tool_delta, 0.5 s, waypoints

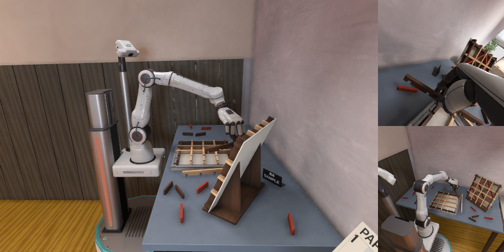R 250 430 1094, 9 99 -11, 42 -14 -90, 4, tips 21 53 176, 34 78 178, 9 79 177, -14 60 80, -31 59 72. Base. Camera 554, -1 29 96, 100 3 0

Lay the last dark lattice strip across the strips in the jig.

R366494503503493547496t503527489i497487495m499488494r500500500l501500500
